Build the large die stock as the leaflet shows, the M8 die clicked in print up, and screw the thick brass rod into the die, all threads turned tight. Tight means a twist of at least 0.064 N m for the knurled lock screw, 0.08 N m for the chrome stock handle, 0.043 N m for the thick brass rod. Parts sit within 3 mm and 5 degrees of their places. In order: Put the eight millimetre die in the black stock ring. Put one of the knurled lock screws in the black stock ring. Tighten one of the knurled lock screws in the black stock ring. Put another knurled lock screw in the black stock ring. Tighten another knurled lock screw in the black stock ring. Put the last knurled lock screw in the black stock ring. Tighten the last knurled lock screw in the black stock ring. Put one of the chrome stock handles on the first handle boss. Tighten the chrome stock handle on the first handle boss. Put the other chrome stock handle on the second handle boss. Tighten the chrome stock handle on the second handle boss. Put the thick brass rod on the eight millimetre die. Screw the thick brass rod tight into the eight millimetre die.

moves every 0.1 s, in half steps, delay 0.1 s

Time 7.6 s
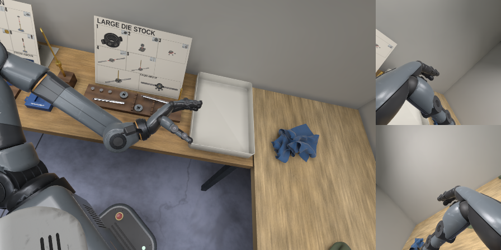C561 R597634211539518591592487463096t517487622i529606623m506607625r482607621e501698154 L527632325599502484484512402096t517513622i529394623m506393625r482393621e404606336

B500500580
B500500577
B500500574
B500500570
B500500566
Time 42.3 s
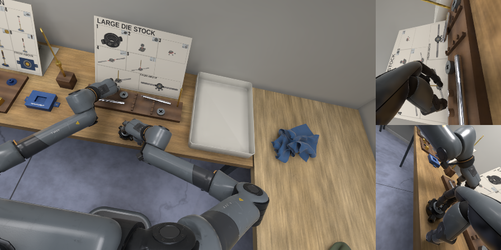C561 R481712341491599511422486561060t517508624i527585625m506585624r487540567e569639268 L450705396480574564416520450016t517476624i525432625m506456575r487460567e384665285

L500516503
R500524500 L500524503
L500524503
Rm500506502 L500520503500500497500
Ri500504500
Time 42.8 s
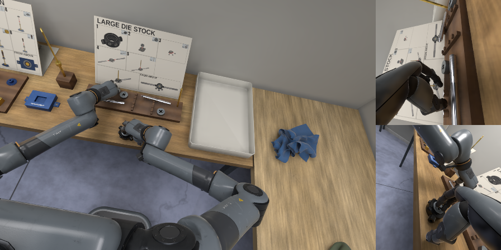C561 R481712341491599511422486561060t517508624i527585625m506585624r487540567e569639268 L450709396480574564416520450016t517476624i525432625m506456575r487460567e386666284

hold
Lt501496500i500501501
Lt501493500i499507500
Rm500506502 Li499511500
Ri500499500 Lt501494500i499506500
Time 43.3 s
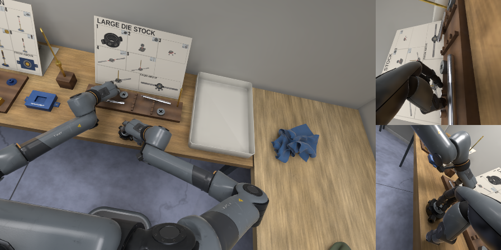C561 R481712341491599511422486561061t517508624i527588625m506584624r487540567e569640268 L450710396481574564416522450010t516472624i525435625m506456575r487460567e387666283

Ri500497500 Lt501495500i500505500
Rm500508503 Lt501497500i500501500
Ri500497500 Lt501496499i499506498m500500499r500500499
Ri500497500 Lt501493498i499509497m500500497r500500497
Ri500496500m500509503 Lt501496498i500506498
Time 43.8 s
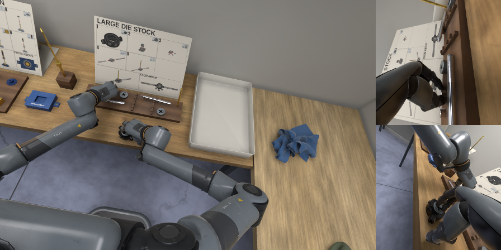C561 R481712341491599511422486561061t517508624i527587625m506584624r487540567e569640268 L450710396481574564416522450003t516468624i525441625m506456575r487460566e387666283

Lm500500497r500500497
Li500504499m500500497r500500497
Rm500510503 Lm500500497
Ri500496501
L498502504m500500498r500499498
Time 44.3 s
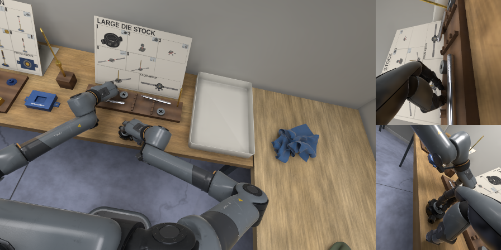C561 R481712341491599511422486561060t517508624i527586625m506584624r487540567e569640268 L450710396481574564416522450003t516468623i525441625m506456570r487460562e387666283

Ri500496500m500511502 L499490506
L499478506
Rm500511502 L498470504
L498466501499500498500
Rm500512503 L500462487491494486500
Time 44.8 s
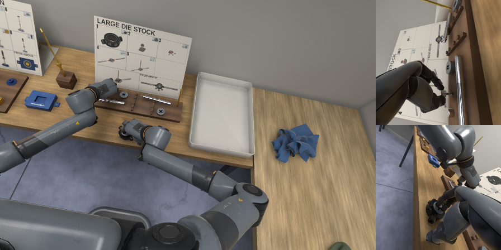C561 R481712341491599511422486561060t517508624i527586625m506584624r487540567e569640267 L450704396481574564416522450003t516468623i525441625m506456568r487459560e384665284

Ri500496500 L499460470484484471500
L497464456480478460500
Ri500496500m500513503 L496470449476476452500t501495499i500506498m500500499
L495476447474474449500t501494499i500507498
Rm500513502 L495480447474474449500t501493498i499508497m500500498r500499499
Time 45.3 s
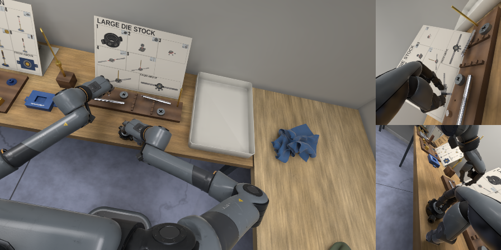C561 R481712341491599511422486561060t517508624i527584625m506584625r487540567e569640267 L450694384500588548437537432003t516468623i525441625m506456568r487459560e380667276

L497490446475474451500t501492498i499508497m500500497r500499498
L497502446474472449500t501491498i499509497
L495516444474472449500t502490497i499510496m500499498r500499498
Rm500514502 L495526444475474451500t502492498i499508497r500499498
R500524500 L495538444475474451500t503493498i500507497m500499499
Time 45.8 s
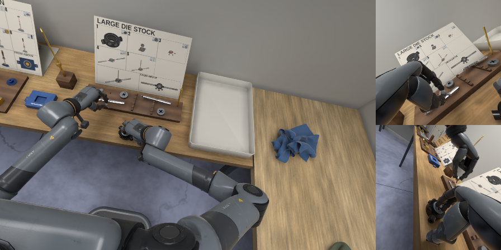C561 R481712341491599511422486561060t517508624i527584625m506584625r487540567e569640267 L449693367534589530477539411002t515468623i524442625m506455564r486457558e385673255

Ri500498500 L494550445474474449500t503496500i500504499e518498421
L494556445475474448500m500501502r500501502e495490431
L497560446475474451500t502496499e493488435
Rm500514502 L499558452477478457500t501495499m500501503r500501503e500488446
L504552461484482464500e508490460
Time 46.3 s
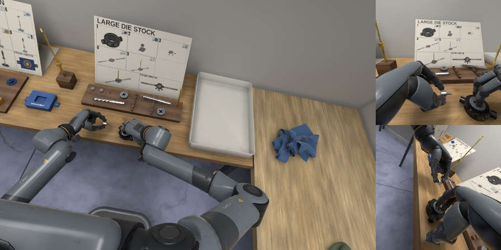C561 R481712341491599511422486561060t517508624i527584625m506585625r487540567e569640267 L449706351567570524515518403003t517468624i525441625m506456566r487458558e389672234

L515542480489488478500
L525534495
L528520503
Ri500498500 L522508505
Rm500515501 L512504505
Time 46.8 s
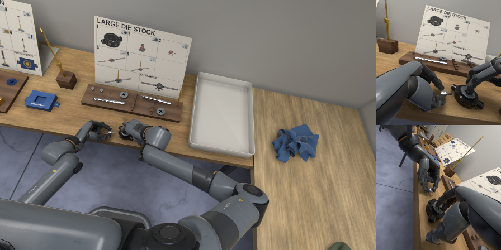C561 R481712341491599511422486561060t517508624i527585625m506585625r487540567e569640267 L455714346575562525524510403003t516468624i525441625m506456567r487458560e395672228

L504502505
hold
hold
Ri500500501m500492500
Ri500501501m500487499
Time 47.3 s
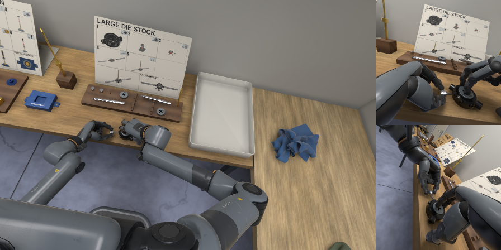C561 R480712341490599511422486561066t517508624i527583624m506599626r487540567e569639268 L456714347575562524524510403003t516468624i525441625m506456567r487458560e397672229

Ri500502501m500488499
Ri500502501m500492499
Rm500494499 L501500504498498504500
Ri500503501 L501498504498496510500
Rm500497500 L503498503498494510500
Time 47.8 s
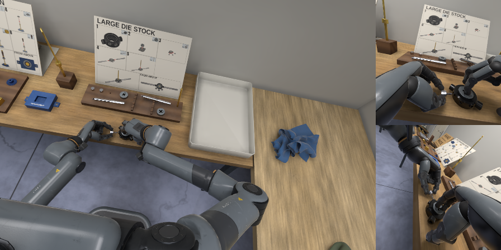C561 R480712341490599511422486561059t517508624i527583625m506585624r487540567e569639268 L456714347573564525524510404003t516468624i525441625m506456567r487458560e398672228

Ri500504501m500500501
Rm500502501
Ri500504501
L498502504500500500500
Rm500502500
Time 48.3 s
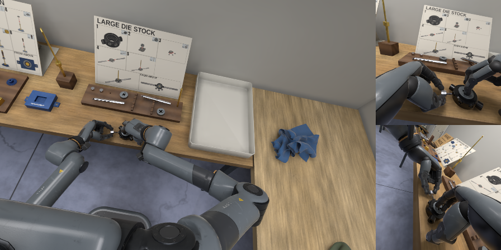C561 R481712341490599511422486561059t517508624i527583625m506584625r487540567e569639268 L456713347570566526526510404003t516468624i525441625m506456567r487458560e403672227

Ri500505500
Lt500496499
L499502506
L502502506e491502508
Ri500505499m500499500 L505502506e491502508
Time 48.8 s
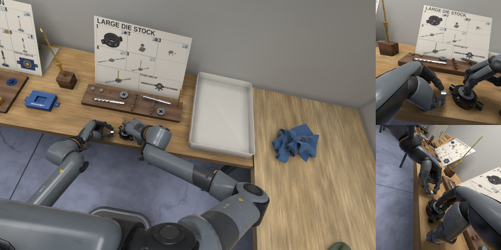C561 R481712341490599511422486561060t517508624i527584625m506586625r487540567e569639268 L457713347570566526526510404003t515468624i525442625m506456567r487458560e403672227

L507502505e498502504
L509502505
Ri501506500 L511502504
L513502503
L510504502
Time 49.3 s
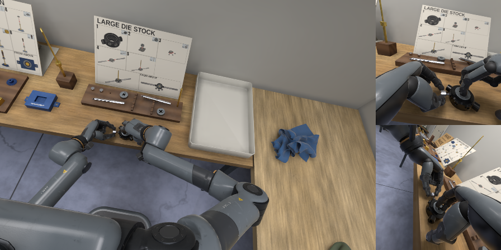C561 R481712341490599511422486561060t517508624i527584624m506585624r487540567e569639268 L459713347570566526526510404003t515468624i525442625m506456567r487458560e403672228

hold
Ri500504501 Lt502494498
Rm500499502 Lt502493498i500506498
Lt502495499i500504499
Lt501496499
Lt501494499i499505498
Rm500500501 L500502503506500501500t501493498i499507497m500500499r500500499
L501504502517500502500t501494499i499506498m500500498r500500498
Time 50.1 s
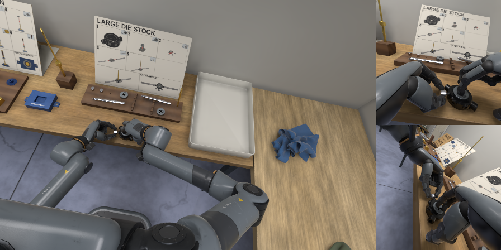C561 R481712341491599511422486561060t517508624i527585625m506585625r487540567e569639268 L460713347570566527526511404003t516468623i524442625m506456567r487458560e404672228

L500504500524500501500t502496499i500504499m500500499r500500499
L498504501526500500500t502495499
L500504503520500499500t501498499i500503499
L501504502510500500500t499500500i500501500
Lt499501500i500499500
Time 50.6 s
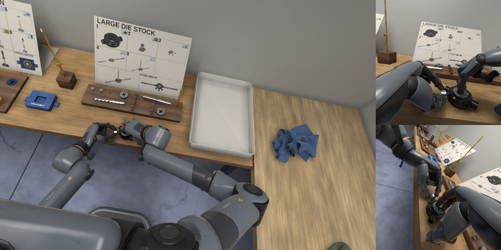C561 R481712341490599511422486561060t517508624i527585625m506585625r487540567e569639268 L460713347569560539526530408004t516469623i525442625m506456566r487458559e408671225

Lt499502500
Lt500502500i500498499
Lt500503500i500498500
Ri500504499 Lt501503500i501493500m500500504r500501503
Lm500500506r500501505
Lt501502500i500496500m500500506r500501505
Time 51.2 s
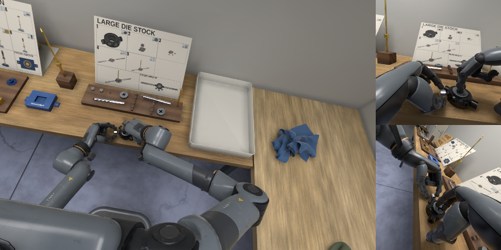C561 R481712341490599511422486561060t517508624i527585625m506585624r487540567e569639268 L460713347569560540526530408009t516472623i525438625m506456567r487458559e408671224

Ri500500501 Lm500500505r500501505
Ri500497500 L493494504500500503500t500505500i500496500
L483480504501502504500t500510500i501490500m500500502
Ri500496500m500502503 L481472505507506518500t500515500i501485500r500500501e466500500
Ri500496501 L489472509513512538500t500518500i501483500m500500501
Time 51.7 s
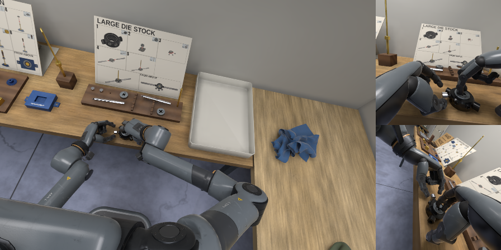C561 R480712341491599511422486561061t517508624i527588624m506584623r487540567e569640268 L458711347569561540525531408018t516477623i526430625m506456574r487460566e406671224

Ri500496501 L497474513520516553500t500519500i501483500
Ri500496500m500503503 L499476514523516559500t500519500i501483500
Ri500496500m500504503 L500476513521516560500t500517499i501486500
Ri500496500 L500478513521518560500t500514498i501487498
Ri500497500 L497480513524518561500t501508498i501492498e462506529
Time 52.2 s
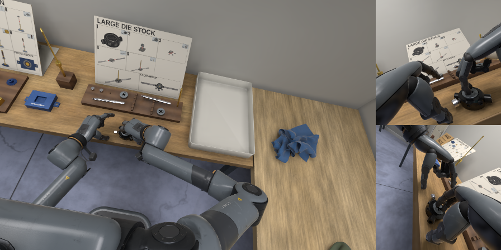C561 R480712341491599511422486561060t517508624i527585625m506584624r487540567e569640268 L456704350539580545493551414059t516505624i528403625m506456575r487460566e400671226

Rm500504502 L497482513524518561500e442506543
Rm500505502 L497486513521518560500e441504548
L499488514521516560500e456500544
L499490511523516559500
L499494511521518560500
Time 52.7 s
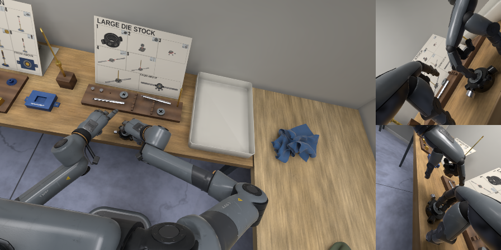C561 R480712341491599511422486561059t517508624i527584625m506584625r487540567e569640268 L454699353498580560449551431071t517513622i529395623m506456575r487460566e388672237

Rm500506502 L497498513521518560500
L496500514521518560500
L495502512521518560500
Ri500498500m500506502 L495504512523516559500
L495506512523516559500
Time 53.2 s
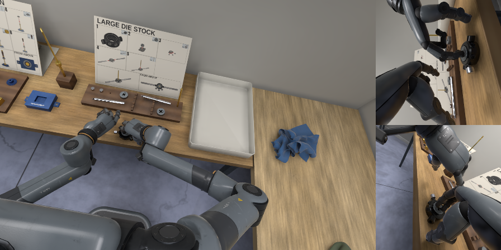C561 R480712341491599511422486561060t517508624i527585625m506584625r487540567e569640268 L452697355469555578416523451071t517513622i529395623m506456575r487460566e380672248

L495508512521518560500
Rm500506502 L495510512521518560500e479492538
L490512513521516560500e479490538
Rm500507502 L490512513520516559500
L493510514519516554500
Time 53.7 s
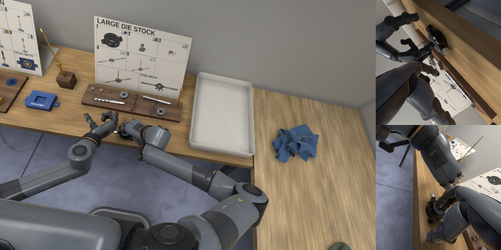C561 R481712341491599511422486561060t517508624i527585625m506584625r487540567e569640268 L450697358462514591409479465071t517513622i529395623m506456575r487460566e375670257

Ri500498500 L500514510515512540500
L512520508507506521500
L517526504502502509500
L509530505
Rm500507502 L503528503
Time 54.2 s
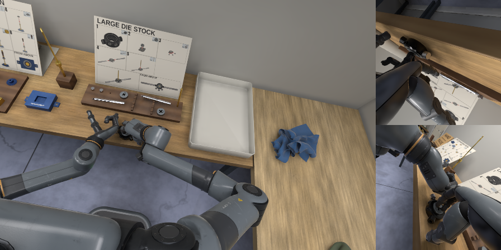C561 R481712341491599511422486561060t517508624i527585625m506585625r487540567e569640268 L452701360469492595416454469071t517513622i529395623m506456575r487460566e376669262

L500516497
L501514486
Rm500507502 L501514470
L503514453i500498499r500500501
L502514446
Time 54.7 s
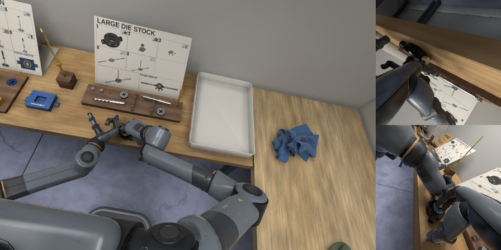C561 R481712341491599511422486561060t517508624i527585625m506586625r487540567e569640268 L452702358469493595416456469070t517513622i529397624m506456575r487460566e376669261

L501516445i501495498
Rm500501501 L499516449
Rm500497500 L500518456
Ri500501500m500494499 L501518463i501496498r500500499
Rm500492499 L503512472i501496498
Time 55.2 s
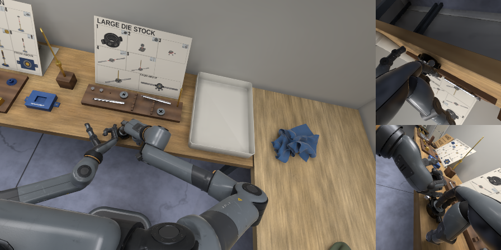C561 R480712341490599511422485561064t517508624i527583624m506594626r487540567e569640268 L452702346468492594416457468069t517513622i529398624m506456575r487460567e374669254

Rm500491499 L500498484i501496499
Ri500501501m500490500 L497490497i500497499
Rm500490500 L499490508i500501500
Ri500502501m500490499 L500496513i500500501
Rm500490499 Li500498500
